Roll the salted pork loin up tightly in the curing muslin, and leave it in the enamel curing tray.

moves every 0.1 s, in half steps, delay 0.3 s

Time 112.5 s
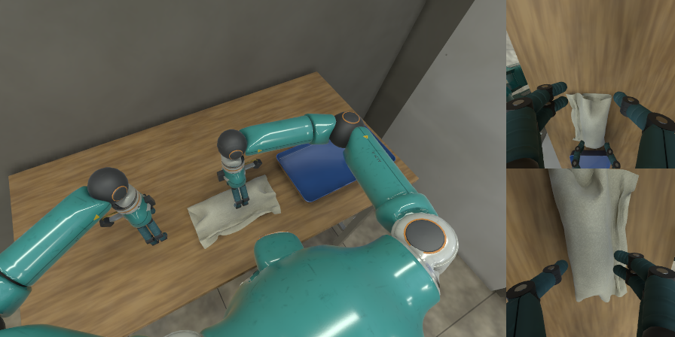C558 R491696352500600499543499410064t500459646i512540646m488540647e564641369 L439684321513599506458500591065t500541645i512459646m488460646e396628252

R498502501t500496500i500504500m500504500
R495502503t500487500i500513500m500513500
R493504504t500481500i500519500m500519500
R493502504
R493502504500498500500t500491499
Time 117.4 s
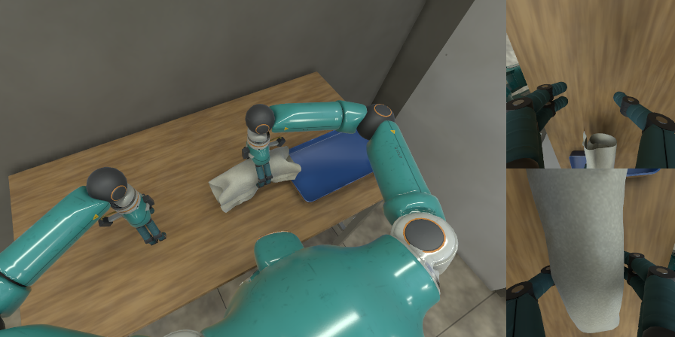C558 R509688368499600499545500410068t500457645i512542647m488543647e582636371 L439684321513599506458500591065t500541645i512459646m488460646e396628251

R584498559
R586498560
R587498558500498498500
R585498557
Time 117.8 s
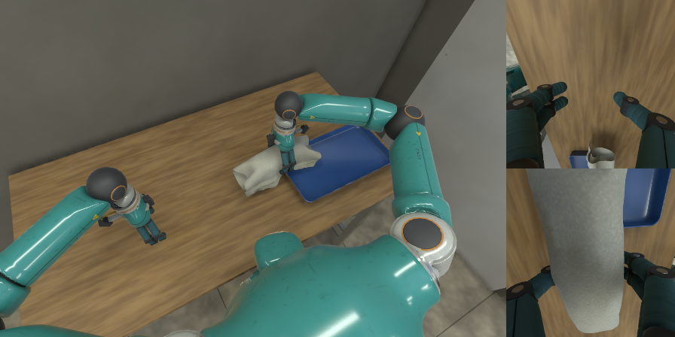C558 R528689380499600499545500411068t500457645i512542647m488543647e600635370 L439684321513599506458500591065t500541645i512459646m488460646e396628251

R584496559500498500500
R584496559
R584498559
R581504555
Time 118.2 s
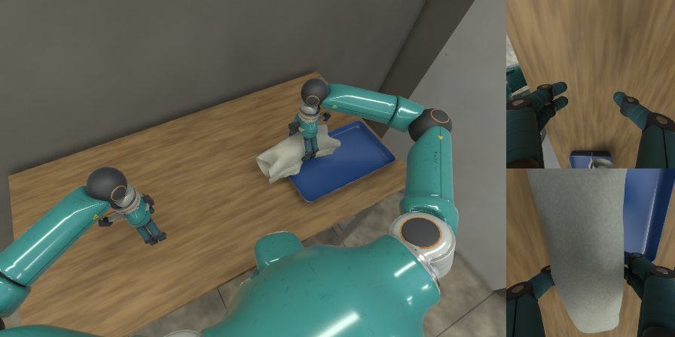C558 R546689393500600499546499411068t500457645i512542647m488543647e614633365 L439684321513599506458500591065t500541645i512459646m488460646e396628251

R574510551
R563512544
R551510537
R537506525
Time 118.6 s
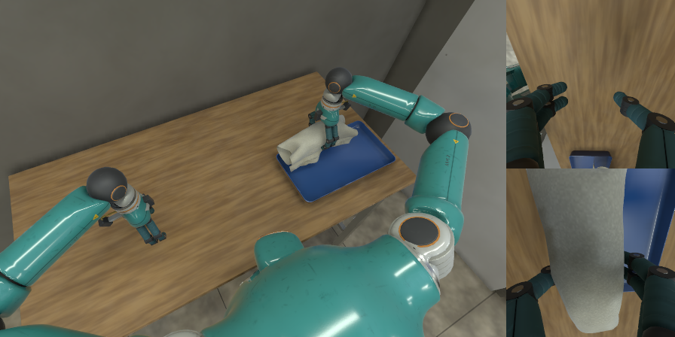C558 R564690405500600499547499412068t500457645i512542647m488543647e623632361 L439684321513599506458500591065t500541645i512459646m488460646e396628251

R527502517
R512498509
R503498503502500500500
hold
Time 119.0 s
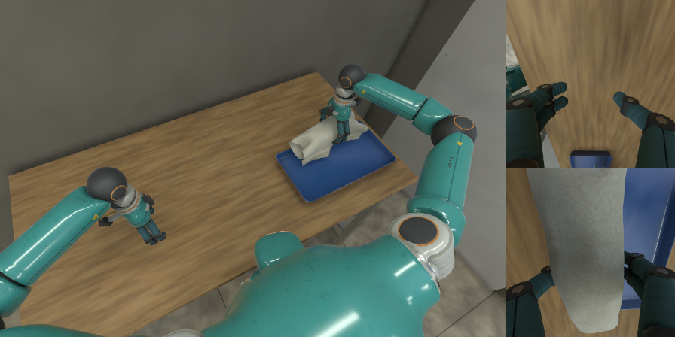C558 R575693413500600499547499412068t500457645i512542647m488543647e626633359 L439684321513599506458500591065t500541645i512459646m488460646e396628251

hold
hold
hold
hold
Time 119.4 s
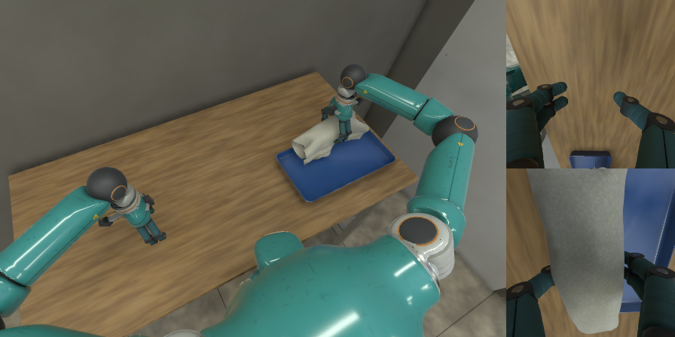C558 R576693413500600500547500412068t500457645i512542647m488543647e627633359 L439684321513599506458500591065t500541645i512459646m488460646e396628251

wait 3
R503506495e502496499
R507520489e510498494
R512536482e514506491
R514546477e517512488
R515544473e520508486
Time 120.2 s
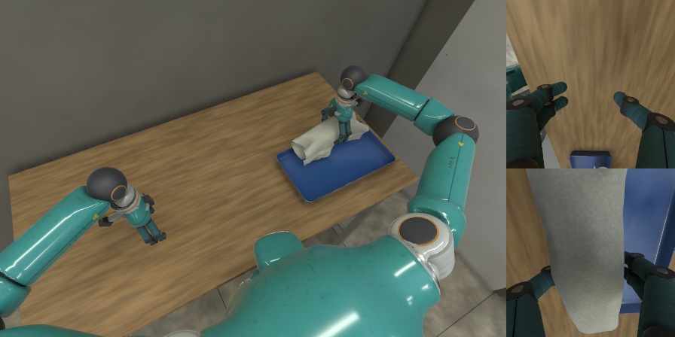C558 R576694413500600500547500412068t500457645i512542647m488543647e627632359 L439684321513599506458500591065t500541645i512459646m488460646e396628251

R518538469
R519532465
R519522463
R519518465
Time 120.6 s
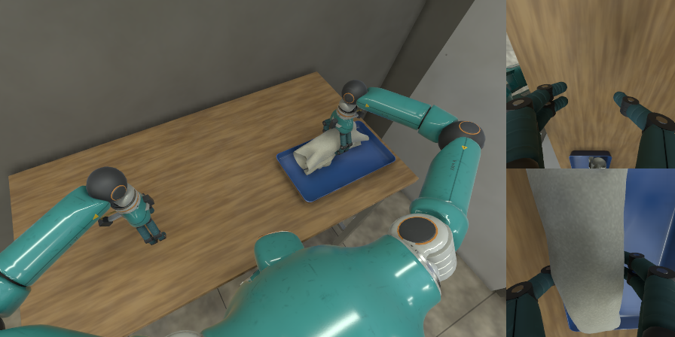C558 R579705408500600500547500412068t500457645i512542647m488543647e631634356 L439684321513599506458500591065t500541645i512459646m488460646e396628251

R516516469
R512510476
R509508481
R508506485
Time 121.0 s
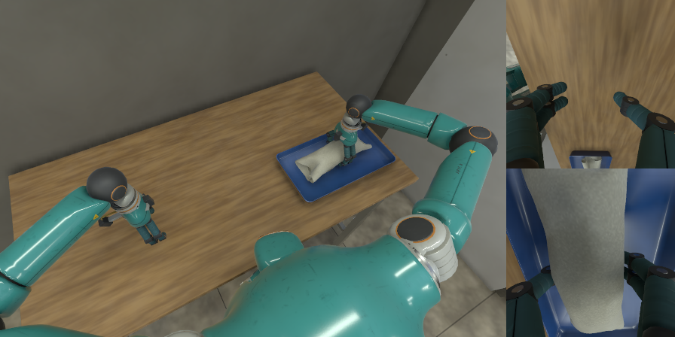C558 R583710400500600500547500412068t500457645i512542647m488543647e636634352 L439684321513599506458500591065t500541645i512459646m488460646e396628251

R508506485
R507504489498500500500
Rm500480497
hold
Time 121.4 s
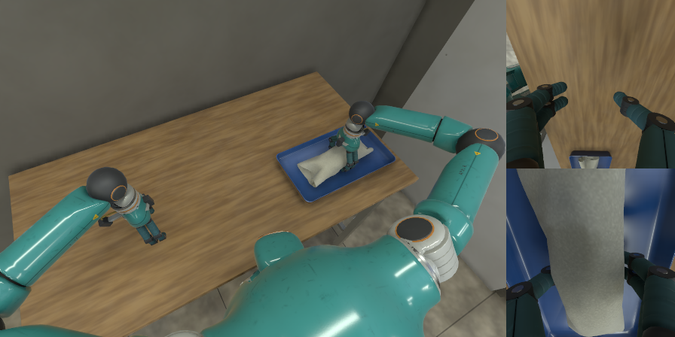C558 R585712397499600500547500412068t500457645i512541647m488543647e639633349 L439684321513599506458500591065t500541645i512459646m488460646e396628251

hold
hold
R500496500500500500500
hold
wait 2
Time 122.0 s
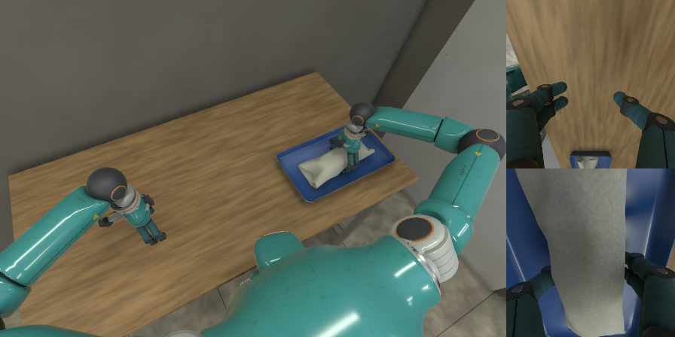C558 R585713396500600499547499412067t500458645i512541647m488542647e640633349 L439684321513599506458500591065t500541645i512459646m488460646e396628251

hold
R500496500500500500500
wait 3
R500500500t500522497i500481497m500482498
Rt500510500i500492500m500492500
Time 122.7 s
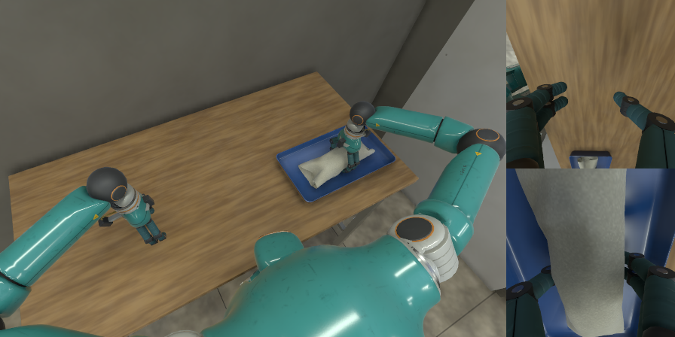C558 R585713396500600498547498412067t500457645i512541647m488542647e639633349 L439684321513599506458500591065t500541645i512459646m488460646e396628251

Rt500493502i500508501m500507501
Rt500486501i500515500m500514500
Rt500483500i500516499m500516499
Rt500489499i500510499m500510499
Rt500496499m500504499
hold
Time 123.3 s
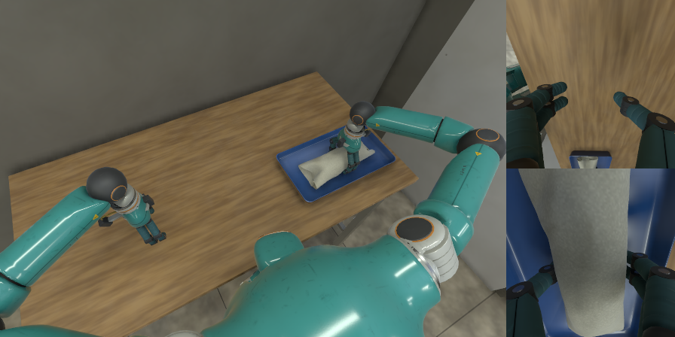C558 R585713396500600498547499412085t500449646i512551648m488551647e639633349 L439684321513599506458500591065t500541645i512459646m488460646e396628251

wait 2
R500494500
R500478500502500500500
R500456502
R500430502
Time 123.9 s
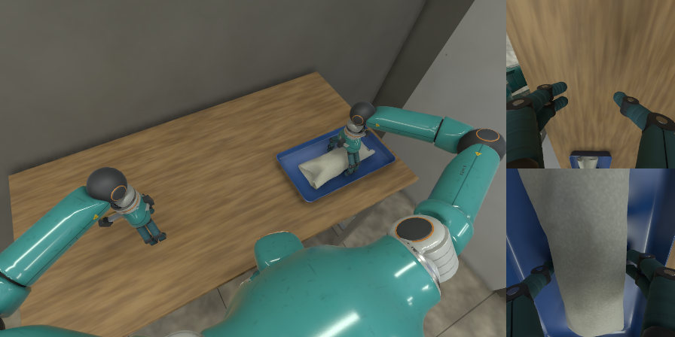C558 R585713396500600498547499412098t500442645i512557647m488557646e639633349 L439684321513599506458500591065t500541645i512459646m488460646e396628251

R500412500
R501402494
R505402489
R508404485
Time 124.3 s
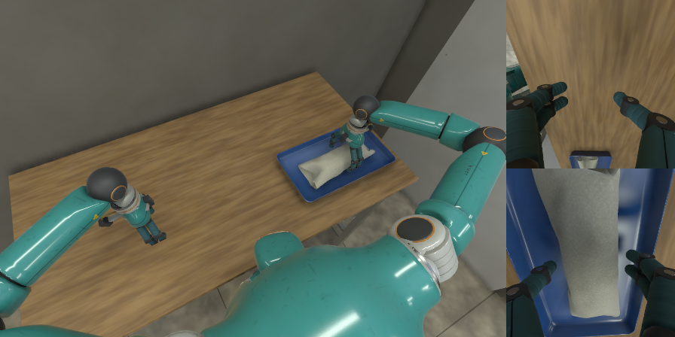C558 R586704396500600499547500412098t500442645i512557647m488557646e641629348 L439684321513599506458500591065t500541645i512459646m488460646e396628251

R508416483
R508438485
R504460491
R501482496
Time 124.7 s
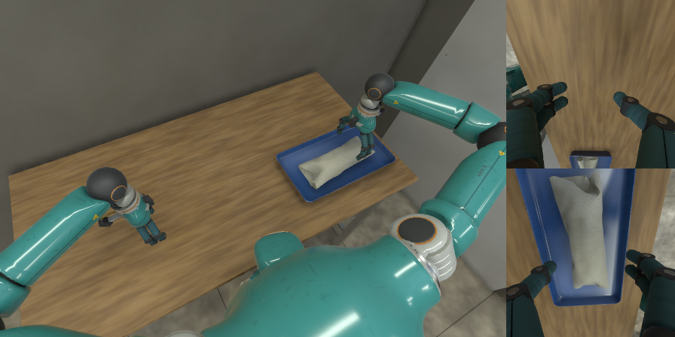C558 R586685394500600500547500412098t500442645i512557647m488557646e643621344 L439684321513599506458500591065t500541645i512459646m488460646e396628251

hold
hold
hold
hold
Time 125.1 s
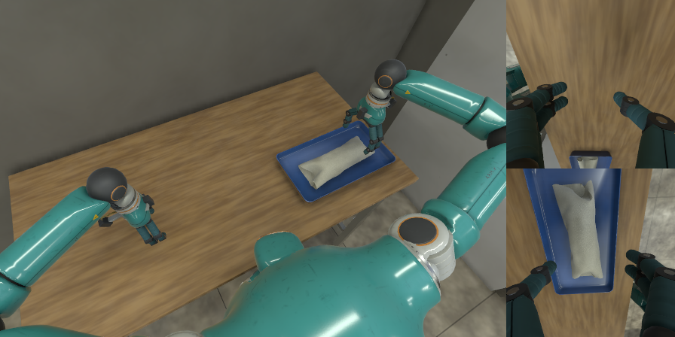C558 R588673391500600499547500412098t500442645i512557647m488557646e644617342 L439684321513599506458500591065t500541645i512459646m488460646e396628251

hold
hold
hold
hold
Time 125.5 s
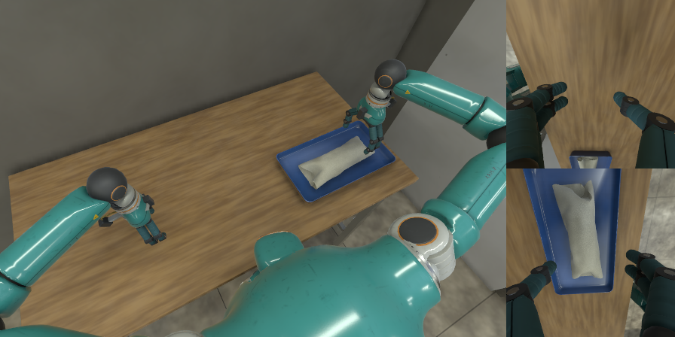C558 R588673391500600499547499412098t500442645i512557647m488557646e644617342 L439684321513599506458500591065t500541645i512459646m488460646e396628251

hold
hold
hold
hold
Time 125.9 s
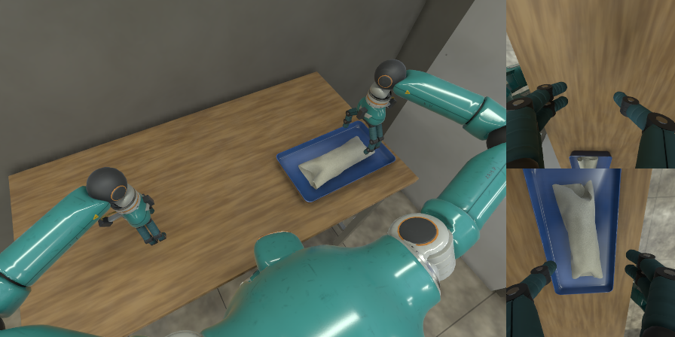C558 R588673391500600499547499412098t500442645i512557647m488557646e644617342 L439684321513599506458500591065t500541645i512459646m488460646e396628251

done
